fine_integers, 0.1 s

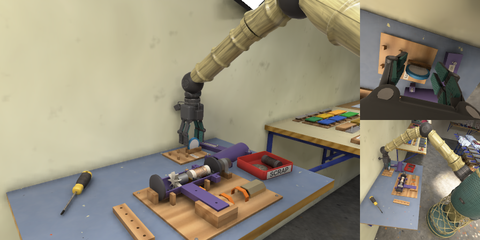R 718 -767 51, 0 -1 -100, -49 -87 1, 68. Base. Camera 344 240 411, 38 -89 -25, -92 -39 1
71782,-76741,5122,30328,-7866,46,6807,0,0,0

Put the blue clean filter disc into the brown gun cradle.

71710,-76771,5028,30336,-7869,47,5404,-1,0,-2
